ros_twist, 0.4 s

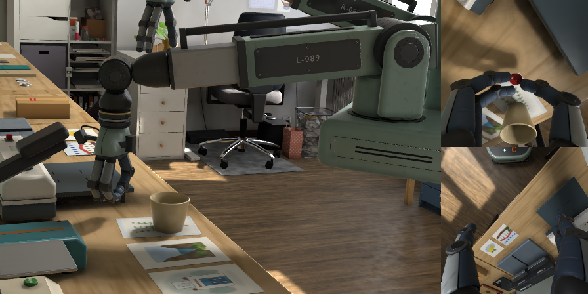R 612 31 306, 0 0 -100, 0 100 0, 126, tips 0 -75 146, 12 74 147, -12 74 147. L 513 403 41, 0 0 -100, 0 -100 0, 10, tips 0 18 130, 12 -13 132, -12 -5 129. Camera -162 1583 486, 35 -91 -24, -92 -38 6

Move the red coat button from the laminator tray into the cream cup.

right_twist: {linear: {x: 0.000, y: 0.000, z: 0.000}, angular: {x: 0.00, y: 0.00, z: 0.00}}
right_gripper: {position: 0.126}
right_thumb: {thumb_x: 0.000, thumb_y: 0.000, thumb_z: 0.000}
right_index: {index_x: 0.000, index_y: 0.000, index_z: 0.000}
right_middle: {middle_x: 0.000, middle_y: 0.000, middle_z: 0.000}
left_twist: {linear: {x: -0.012, y: -0.002, z: 0.082}, angular: {x: 0.00, y: 0.02, z: 0.00}}
left_gripper: {position: 0.000}
left_thumb: {thumb_x: 0.000, thumb_y: 0.000, thumb_z: 0.000}
left_index: {index_x: 0.000, index_y: 0.000, index_z: 0.000}
left_middle: {middle_x: 0.000, middle_y: 0.000, middle_z: 0.000}
